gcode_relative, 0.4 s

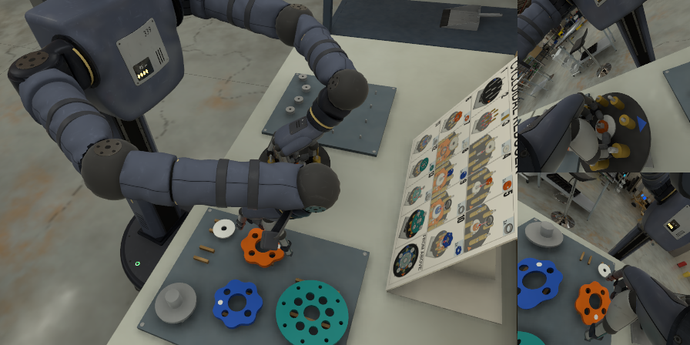R 556 -220 47, 0 0 -100, -100 6 0, 68, tips 16 -10 123, 15 104 124, 6 43 74, -10 40 66, -22 39 59. L 522 -30 63, 0 0 -100, 85 53 0, 16, tips 17 -25 108, 17 -66 109, 6 -45 65, -10 -42 58, -22 -41 53. Base. Camera 830 -571 707, -41 55 -73, 85 51 -9

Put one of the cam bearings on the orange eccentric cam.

T1 G91 G1 X0.0 Y0.0 Z0.0 A0.0 B0.0 C0.0 S68.1
T2 G91 G1 X0.1 Y0.0 Z6.7 A0.0 B0.0 C0.0 S17.4
T2 M100 (thumb) 0.3 -1.9 -1.9
T2 M100 (index) -0.2 -2.2 -0.3
T2 M100 (middle) 0.0 1.0 3.9
T2 M100 (ring) 0.1 1.0 3.5
T2 M100 (little) -0.3 1.0 1.9
